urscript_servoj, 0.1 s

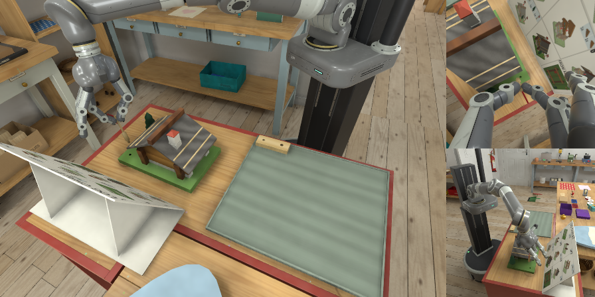R joints -3 67 -44 39 19 107 -59, 809 -70 183, 3 24 -97, 100 2 3, 0, tips 0 -13 175, 30 95 176, 0 11 178, -30 95 176. Torso joints 752. Camera 817 610 633, -32 -62 -71, -86 51 -5
servoj([-0.0540, 1.1632, -0.7694, 0.6729, 0.3382, 1.8672, -1.0346])
rq_move(255)
set_thumb([0.000, -0.013, 0.175])
set_index([0.030, 0.095, 0.176])
set_middle([0.000, 0.011, 0.178])
set_ring([-0.030, 0.095, 0.176])
set_torso([0.752])

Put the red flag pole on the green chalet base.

servoj([-0.0526, 1.1952, -0.7499, 0.6904, 0.3833, 1.7838, -1.0132])
set_thumb([0.000, -0.002, 0.171])
set_middle([0.000, -0.006, 0.170])
set_ring([-0.030, 0.096, 0.176])
